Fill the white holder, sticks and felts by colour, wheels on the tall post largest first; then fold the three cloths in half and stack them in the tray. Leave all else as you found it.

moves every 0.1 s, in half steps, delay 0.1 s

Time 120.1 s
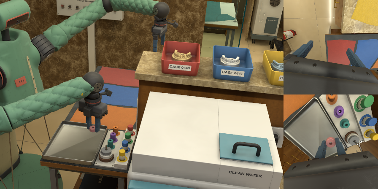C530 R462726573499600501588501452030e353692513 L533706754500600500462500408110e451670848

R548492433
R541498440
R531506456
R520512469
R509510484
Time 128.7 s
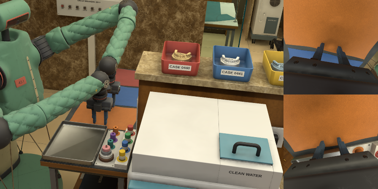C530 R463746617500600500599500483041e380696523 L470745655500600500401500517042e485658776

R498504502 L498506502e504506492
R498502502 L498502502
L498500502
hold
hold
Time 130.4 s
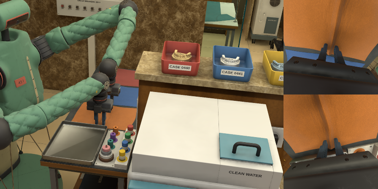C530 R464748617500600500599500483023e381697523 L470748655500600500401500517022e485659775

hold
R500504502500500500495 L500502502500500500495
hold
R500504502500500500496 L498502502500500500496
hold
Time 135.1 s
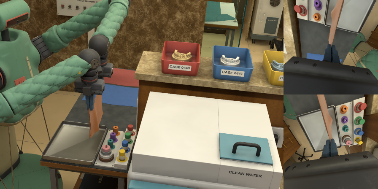C530 R457705579500600500599500485002e356684515 L463705617500600500401500515002e475637744

R488498435 L490496435e496512424
R487498439 L489496439e494512428
R491496449 L489496449e496512436
R492496458 L490498457e495514444
R494496470 L496498470
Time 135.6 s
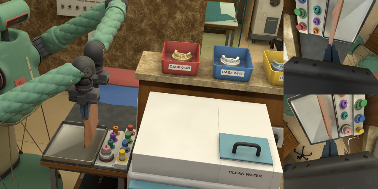C530 R455705562500600500599500485002e346687512 L460705600500600500401500515002e473638727

R495496480 L497498482
R497496488 L497496490
R498496494 L496496494
hold
hold
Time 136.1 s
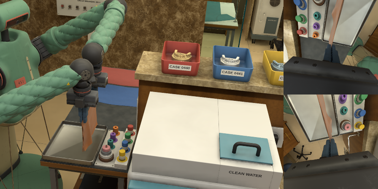C530 R454705557500600500599500485002e343688511 L460705595500600500401500515002e472639722

hold
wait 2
L500498504
hold
hold
L498496504
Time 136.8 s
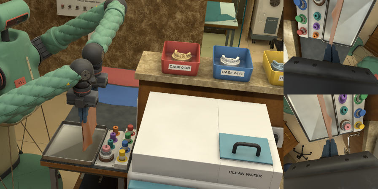C530 R454705557500600500599500485002e343688511 L460705595500600500401500515002e472639722

hold
hold
R500500502 L500500504
R502504502 L502506504
R506512502 L506512502
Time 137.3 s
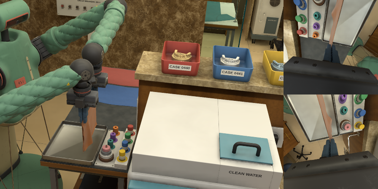C530 R454706557500600500599500485002e343688511 L460705596500600500401500515002e472639722

R508516500 L508516502
R508520500 L510520503
R508520500e508506500 L508522502e507516484
R506520502 L506520502500500498500
R500516502500500498500 L500516502
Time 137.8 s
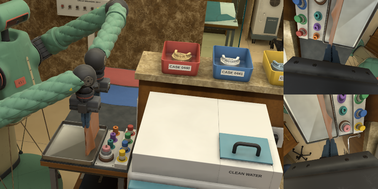C530 R457711557500600500599500485002e344690511 L462711595500600500401500515002e473641721

R492516504498500494500 L492516504498500496500
R486514503498500494500 L486516505498500494500
R480514505498500492500 L482514507498500492500
R478512507498500492500 L478514507499500490500
R474514507499500490500 L474514507499500488500
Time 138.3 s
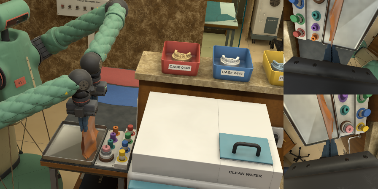C530 R454716557506600499599494485002e340692510 L459716596505600499401505515002e473641721

R474512507499500488500 L471512508499500488500e485488481
R470514506499500486500 L471514508499500488500e485486481
R470514506497500486500 L470514506499500488500
R470516506497500488500 L470516506499500486500
R472518506497500488500 L472518506497500486500
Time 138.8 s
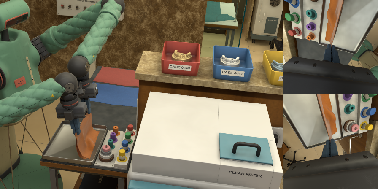C530 R446721559517599497597483485002e329696507 L452721597516599498402516515002e469636719

R472518506499500486500 L471520508497500486500
R472520506499500486500 L471518508499500488500
R470520506499500488500 L470518506499500488500e480488471
R472520506497500488500 L472520506499500488500
R472520506497500486500 L471522508497500486500
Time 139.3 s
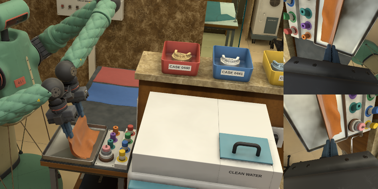C530 R439727560528596496595472485002e316701506 L445726598527596496405528515002e464631715

R474522507499500486500 L471522508497500486500
R474522507499500488500 L474524507499500486500
R474524507499500488500 L476526507499500488500
R476526505497500488500 L476526507499500488500e476494463
R476524505497500488500 L476524507499500488500e472492462
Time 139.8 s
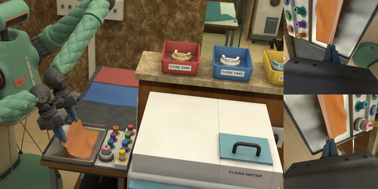C530 R433733561538592494591462486002e303705507 L439733599538592494409538514002e458627709

R476522505499500488500 L476522507499500488500
R478522507499500490500 L478524507499500490500
R482522505498500492500 L484522505498500492500
R486520505498500494500 L486522505498500494500
R486520503498500494500 L486518505498500494500
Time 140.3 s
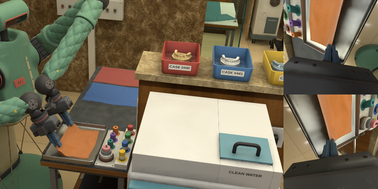C530 R427740562547588493587452487002e292709508 L433740600547588493413547514002e452624702

R484518505 L484516505
R486512503500500496500 L486512505500500496500
R492508502 L492508504
L496502502
hold
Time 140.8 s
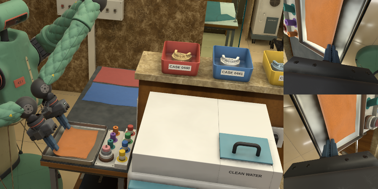C530 R424745562550586493585450487002e286711510 L430744600549587493414550514002e449625698

L500498504
hold
hold
hold
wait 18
R498496502498500500510 L500496504500500500510
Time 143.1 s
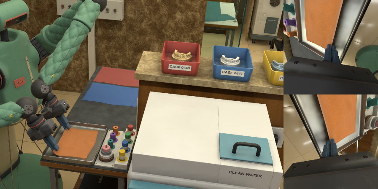C530 R424745562550587493586450487002e286711510 L430744600549587493414550514002e449625698

R498496502498500500506 L500496504500500500506
R500496504
hold
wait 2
R498496502500500500506 L498498502498500500506
hold
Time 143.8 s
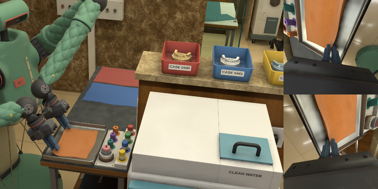C530 R424745562550587492586450487007e287711509 L430744600549587493414550514007e449625698

L500496502
hold
R500496504500500500503 L500496502500500500503
hold
L498496502
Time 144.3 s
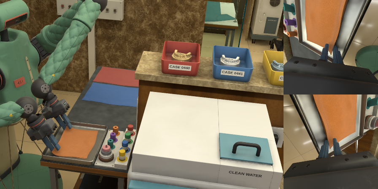C530 R424744562549587492586450487016e286711509 L430744600549587492414550513016e450625698

R498496502
R496492502 L496492504
R492486504 L492488504
R488482505 L488482505e490494493
R486480505 L484480505e488494491
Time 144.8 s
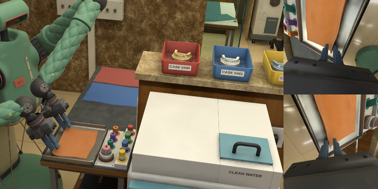C530 R423743562549587492586450487016e286711510 L429743600549587492414550513016e449624699

R486478503500500500503 L484478505500500498503
R486476503 L486478503
R486476505500500500503 L488476505500500502504
R490476507500500504500 L490476507502500506500
R495474510502500508500 L493476510501500510500
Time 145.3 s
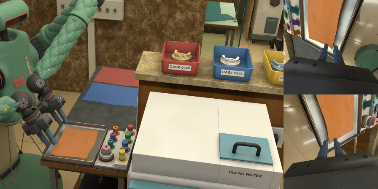C530 R420739563550587492586450487020e283710510 L426738601549587492414550514020e447621700

R501474512501500514500 L499476510501500514500
R501474512503500516500 L503476512501498516500
R503478512503500514500 L503478512501500514500
R500482508501500510503 L500484508501500510503
R498490506500500506500 L498490506
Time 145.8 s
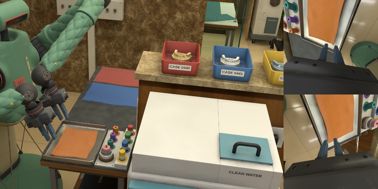C530 R420733565539592494591461486020e291708509 L426732603538592494409539514020e453623707

hold
hold
hold
L500498502
hold
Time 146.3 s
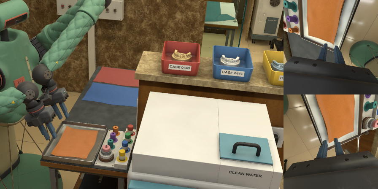C530 R420732565537593494591462486023e293707508 L426732603537593494408538514023e454623709

hold
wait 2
R507496512500500502500e514492497 L505496512500500502503
R515494525500500504504 L515494525502500506504
R529492546501500510500 L529494546501500510500e533514546
R539492560501500514506 L539494560501500512503e540518564
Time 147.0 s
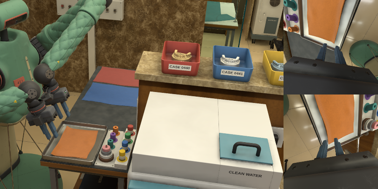C530 R421732566537593494592463486023e297705508 L426732605536593495408537514027e456624711

R548490571501500516500 L546490569501500514500e550526579
R548488575503500516509 L548490575503500516500e553532587
R548490575503500516500 L550490575503500516500e549534589
R548490575503500516500 L548490575503500516504e545536593
R548492579501500514500e621472519 L548492577503500516500e541538592
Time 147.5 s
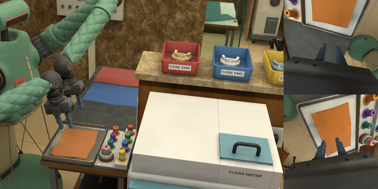C530 R433730584523597496596477485032e326699507 L439730622523597496404523515030e467629734

R546494581501500512503e615474524 L546496581501500514500e535538592
R541498584501500510500e613480528 L541500586501500510500e529536594
R539504590502500508500e610488532 L539504590502500508500e523536595
R537508592502500506500e606492536 L537508590502500506500e517536593
R537510594502500506503e608492540 L537510594502500504504e513538597
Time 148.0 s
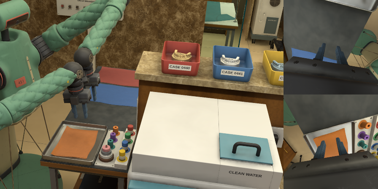C530 R445730605512599498598488484035e356692513 L451730643512599498402512515034e475636761

R535510592502500504500e602494544 L537510592502500504500e509538597
R535510594502500504500e601494550 L537510594502500506505e504540598
R537510596502500504500e603496554 L537510594502502506500e500544600
R537510594502500506500e599498558 L537510594502502504500e497546598
R535510592 L537510592502500504500e491546598
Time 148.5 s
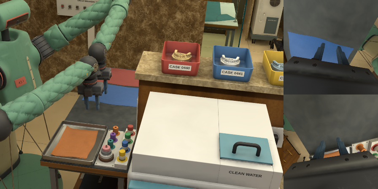C530 R455734629507600499598493484038e383688526 L461733667507600499402507516039e475645789

R535510592500502504504 L537508590502500504503e487548595
R535510592502502504500 L535510592502500506500e483550593
R535510590502500504500 L535510590e479550591
R531514584502500504500 L533512584502500504500e479550581
R528516576 L528516576502502504500e480548569
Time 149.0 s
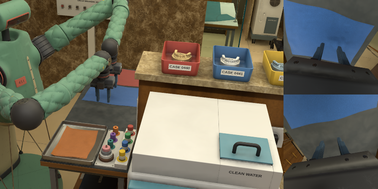C530 R465737654502600500599498483042e406687542 L471737692502600499401502516042e470657816

R523522559502500502500 L523522561e485542553
R516526545 L515526547e490536539
R508526531500500500500 L510526531
R505524522 L505524520
R503520512 L503518512
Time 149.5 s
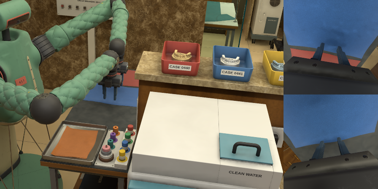C530 R471744669500600500599500483042e418689554 L477743707500600500402500517042e465667830

R500516506 L500514506
R498510500 L498510500
R498506500 L496508500
R498502500
L498500500
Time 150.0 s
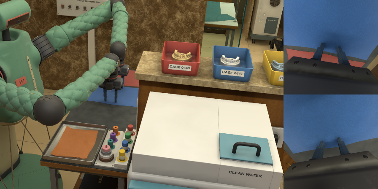C530 R472748671500600500599500483042e420692556 L478748709500600500402500517042e465670832

hold
hold
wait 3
L496498494
hold
hold
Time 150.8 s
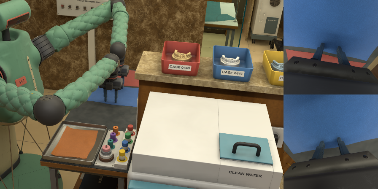C530 R472748671500600500599500483042e420692556 L478748708500600500401500517042e465670832

hold
R496502498 L498500498
R496504498500500500493 L498502498500500500493
hold
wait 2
R500504498500500500496 L498502498500500500496
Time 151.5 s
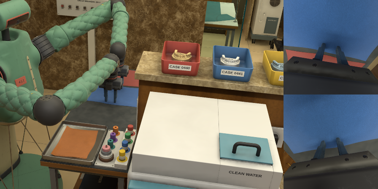C530 R472748671500600500599500483036e420692556 L478748708500600500401500517035e466670831

hold
R498504498500500500493 L496502498500500500494
hold
R498504500500500498496 L496502500500500500495
hold
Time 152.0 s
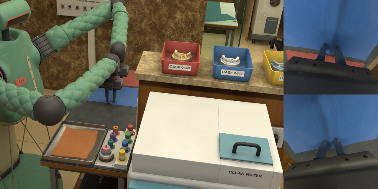C530 R472748671500600500599500483023e420692556 L478748708500600500401500517023e466670831

R498504498500500500493 L498502500498500500494
hold
hold
hold
R498504498500500500496 L498502498500500500495
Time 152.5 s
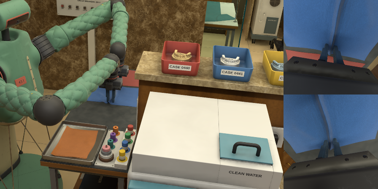C530 R472748671500600500599500483017e420692556 L478748708500600500401500517017e465670831

hold
hold
hold
R498504500500500498495 L498502500500500500496
hold
hold
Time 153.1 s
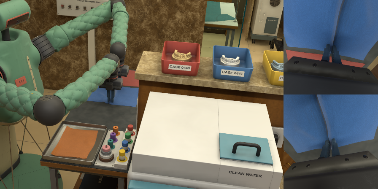C530 R472748671500600499599500483008e420692556 L478748708500600500401500517008e466670831

hold
R498504498502500500497 L496502500500500500497
hold
R498504498500500500505 L496502500500500500505
hold
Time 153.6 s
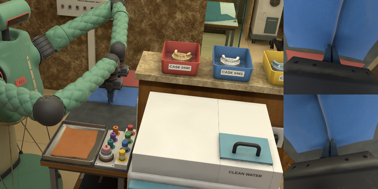C530 R472748671500600500599500484003e420692556 L478748708500600500401500517003e466670831

hold
R498498500 L498498500
hold
L498498500500500500497
hold
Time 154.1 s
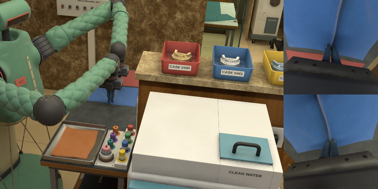C530 R472748671500600500599500484005e420692556 L478748708500600500401500517006e465670831

hold
R496498498500500500497 L496498498500500500505
L496498498500500500497
hold
R498498500
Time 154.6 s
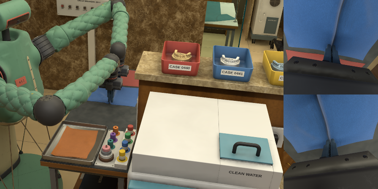C530 R472748670500600499599500484002e420692556 L478748708500600500401500517002e465670831

R498498500500500500497
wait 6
R496498498
R496500496
hold
hold
hold
R498498498 L498496500
R498494498 L496492500
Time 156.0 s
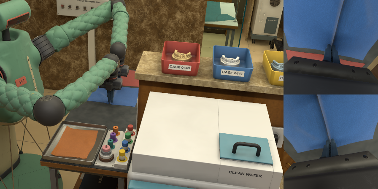C530 R472748670500600500599500484002e420692556 L478748708500600500401500517002e465670831

R498490498 L496488500500498498500
R498484498500498500500 L496484500
R498476498 L496476500502498500500
R498468498 L496468500502498500500
R498462498 L496462500
